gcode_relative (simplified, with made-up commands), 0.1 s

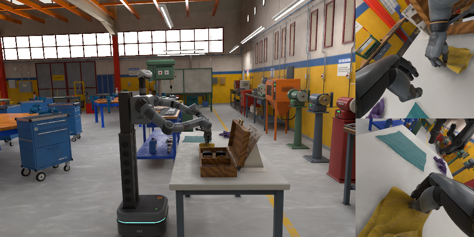R 619 -44 846, 1 2 -100, 18 98 2, 0, tips 16 37 125, 24 53 126, 6 53 125, -14 43 56. L 604 88 962, 5 -2 -100, -86 50 -5, 30, tips 17 -24 123, 26 -70 124, 6 -70 125, -13 -40 66. Base. Camera 505 -2377 1429, -6 99 -15, 100 6 -3

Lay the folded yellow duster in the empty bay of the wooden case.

T1 G91 G1 X0.0 Y-2.7 Z8.4 A0.0 B0.0 C0.0 S0.0
T2 G91 G1 X0.0 Y0.0 Z0.0 A0.0 B0.0 C0.0 S29.9
